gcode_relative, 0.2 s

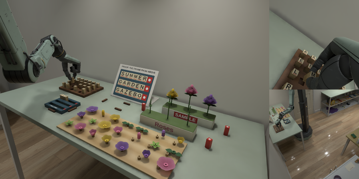R 221 601 80, 2 2 -100, 75 66 3, 2, tips 19 40 148, 22 70 150, 8 52 79, -13 49 70. Camera 351 -544 445, 22 90 -38, 97 -23 3

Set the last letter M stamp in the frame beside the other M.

G91 G1 X0.0 Y-0.3 Z9.0 A0.0 B0.0 C0.0 S0.0
M100 (middle) 0.0 1.0 -1.6
